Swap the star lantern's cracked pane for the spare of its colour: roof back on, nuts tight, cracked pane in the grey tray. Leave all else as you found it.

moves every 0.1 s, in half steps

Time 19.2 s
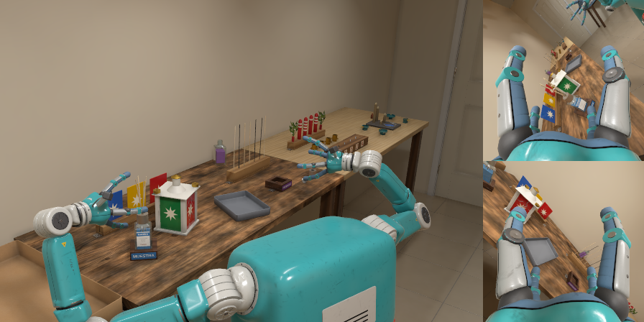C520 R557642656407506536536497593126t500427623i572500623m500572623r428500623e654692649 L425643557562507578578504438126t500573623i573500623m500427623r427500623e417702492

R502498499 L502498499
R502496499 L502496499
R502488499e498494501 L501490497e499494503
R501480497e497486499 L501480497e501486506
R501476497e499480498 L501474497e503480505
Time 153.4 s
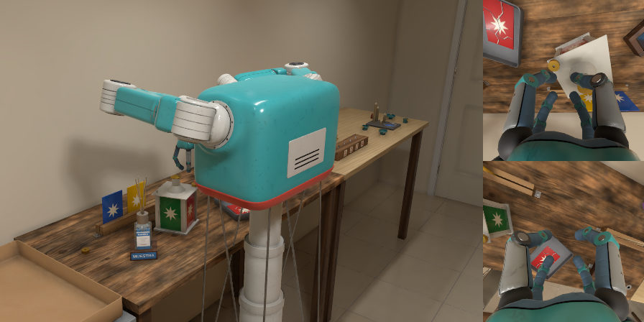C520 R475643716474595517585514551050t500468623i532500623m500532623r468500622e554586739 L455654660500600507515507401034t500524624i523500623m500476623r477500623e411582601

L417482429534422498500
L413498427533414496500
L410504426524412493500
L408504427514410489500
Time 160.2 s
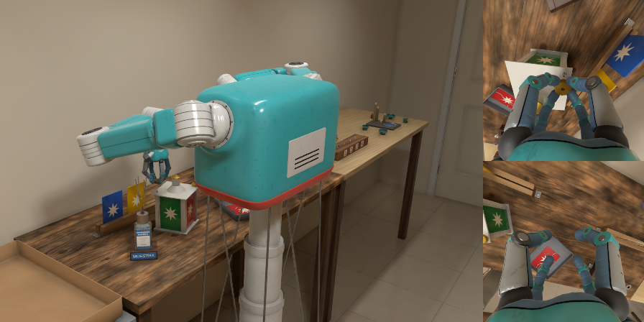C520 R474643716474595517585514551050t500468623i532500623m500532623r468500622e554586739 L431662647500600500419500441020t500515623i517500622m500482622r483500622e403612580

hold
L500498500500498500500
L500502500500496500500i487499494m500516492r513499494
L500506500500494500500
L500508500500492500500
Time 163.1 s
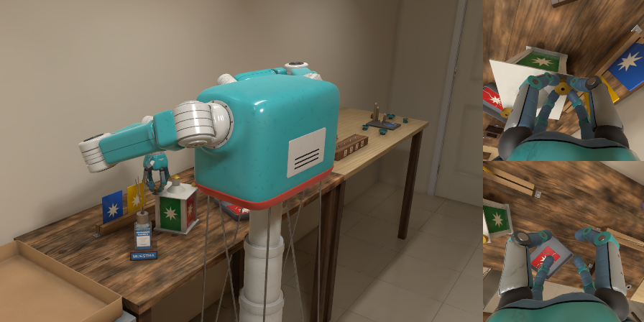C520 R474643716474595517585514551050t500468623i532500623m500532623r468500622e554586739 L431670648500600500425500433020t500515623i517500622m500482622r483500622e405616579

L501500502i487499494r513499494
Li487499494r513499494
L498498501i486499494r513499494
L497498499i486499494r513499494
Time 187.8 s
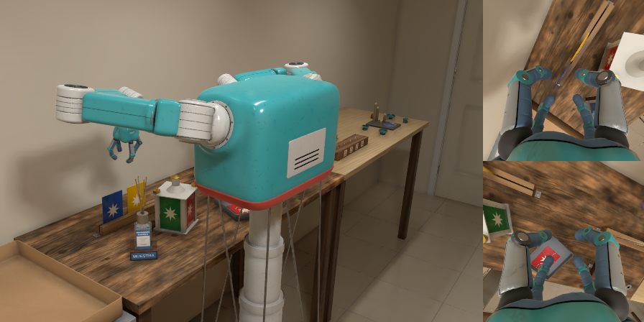C520 R474643716474595517585514551050t500468623i532500623m500532623r468500622e554586739 L404642652481594529577496563050t500532623i531500623m500468623r468500623e395579567

hold
hold
hold
hold
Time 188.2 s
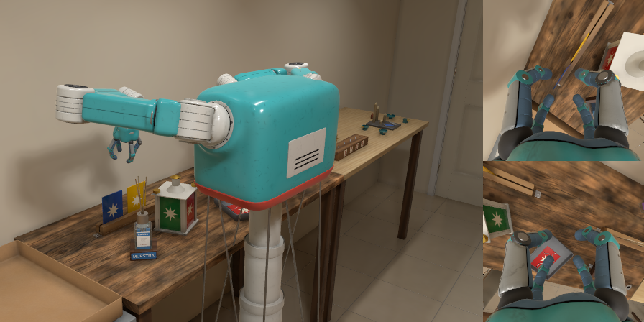C520 R474643716474595517585514551050t500468623i532500623m500532623r468500622e554586739 L404642652481594529578496563050t500532623i531500623m500468623r468500623e395579567

done
